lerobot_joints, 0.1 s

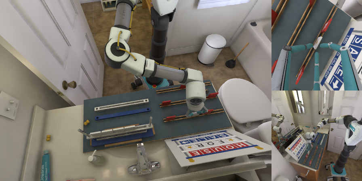R joints 71 39 -96 95 78 -57 74, 599 -96 107, 7 28 -96, 96 -28 -1, 27, tips 0 -20 200, 17 10 199, -17 10 199. Torso joints 535. Base. Camera 737 -507 945, -45 16 -88, 42 90 -5
{"j1.pos": 70.8, "j2.pos": 38.6, "j3.pos": -96.3, "j4.pos": 95.1, "j5.pos": 78.0, "j6.pos": -57.3, "j7.pos": 73.9, "grip.pos": 16, "thumb_x.pos": 0.0, "thumb_y.pos": -20.2, "thumb_z.pos": 199.6, "index_x.pos": 17.1, "index_y.pos": 9.8, "index_z.pos": 199.3, "middle_x.pos": -17.5, "middle_y.pos": 10.3, "middle_z.pos": 199.1, "t1.pos": 534.5, "forward.pos": 0.0, "left.pos": 0.0, "turn_left.pos": 0.0}

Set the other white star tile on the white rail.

{"j1.pos": 70.1, "j2.pos": 36.9, "j3.pos": -96.0, "j4.pos": 93.7, "j5.pos": 77.1, "j6.pos": -56.4, "j7.pos": 74.3, "grip.pos": 16, "thumb_x.pos": 0.0, "thumb_y.pos": -20.7, "thumb_z.pos": 199.5, "index_x.pos": 16.6, "index_y.pos": 9.6, "index_z.pos": 198.6, "middle_x.pos": -17.5, "middle_y.pos": 10.4, "middle_z.pos": 199.1, "t1.pos": 534.6, "forward.pos": 0.1, "left.pos": 0.1, "turn_left.pos": 0.0}
